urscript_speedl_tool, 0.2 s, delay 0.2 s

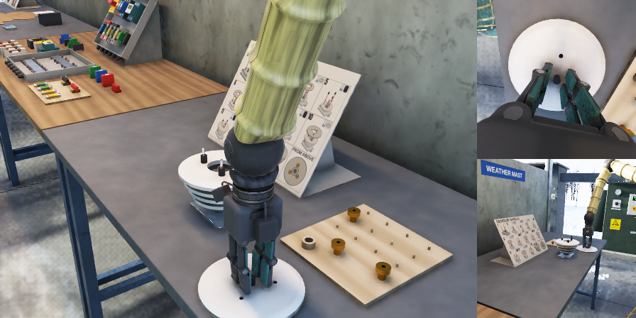R 22 522 646, 0 100 0, 89 0 46, 26. Camera 555, 0 43 90, 100 0 0

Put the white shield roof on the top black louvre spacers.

speedl(in_tool([-0.001, 0.001, 0.005, 0.00, 0.00, 0.00]), a=5)
rq_move(254)
